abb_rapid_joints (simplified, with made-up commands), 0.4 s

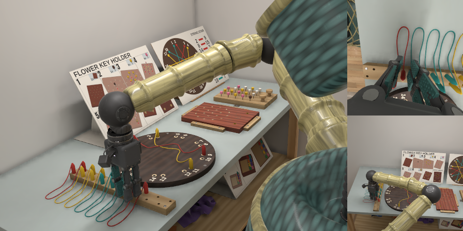R joints 124 47 63 120 -71 -79 -14, 621 -170 48, -1 -1 -100, 98 -18 -1, 23. Torso joints 444. Camera -7 452 618, 55 -74 -39, -82 -57 -6
MoveAbsJ [123.5,47.3,62.7,119.8,-71.1,-78.8,-14.3], v10, fine, tool0;
g_MoveTo 22.9;
Set_torso [443.9];

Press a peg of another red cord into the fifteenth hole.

MoveAbsJ [123.6,47.3,62.6,119.9,-71.4,-78.7,-14.2], v10, fine, tool0;
g_MoveTo 0.0;
